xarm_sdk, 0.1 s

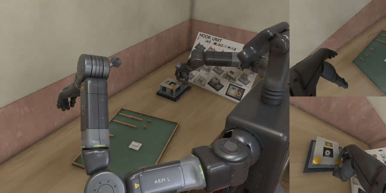R 550 -397 64, -1 0 -100, 92 -40 -1, 10, tips 17 30 107, 18 65 107, 6 44 63, -10 42 56, -22 41 51. L 480 333 326, 0 0 -100, -100 0 0, 96, tips 15 12 123, 21 -106 124, 4 -106 125, -13 -107 122, -28 -104 102. Base. Camera -126 750 845, 53 -65 -55, -78 -63 -1
right.set_servo_cartesian([549.9, -397.3, 64.5, -179.4, 0.5, 66.7])
right.set_gripper_position(89)
right.move_thumb(16.7, 29.9, 106.7)
right.move_index(17.5, 65.2, 107.2)
right.move_middle(6.5, 44.5, 62.5)
right.move_ring(-10.3, 41.9, 56.3)
right.move_little(-21.6, 40.9, 51.2)
left.set_servo_cartesian([479.7, 332.5, 325.8, 180.0, -0.1, -90.0])
left.set_gripper_position(850)
left.move_thumb(15.1, 12.0, 123.1)
left.move_index(21.1, -105.7, 124.2)
left.move_middle(4.0, -106.2, 125.3)
left.move_ring(-12.5, -106.9, 121.5)
left.move_little(-28.1, -104.4, 102.2)
base.move(0.0, 0.0, 0.0)

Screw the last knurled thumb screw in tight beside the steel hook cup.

right.set_servo_cartesian([551.2, -398.1, 65.4, -179.9, -0.1, 90.9])
right.set_gripper_position(81)
right.move_thumb(17.1, 30.8, 106.4)
right.move_index(17.8, 64.7, 107.5)
right.move_middle(6.5, 44.0, 63.3)
right.move_ring(-10.1, 41.8, 56.3)
right.move_little(-21.2, 40.9, 51.1)
left.set_servo_cartesian([480.1, 332.5, 325.5, 180.0, -0.1, -90.0])
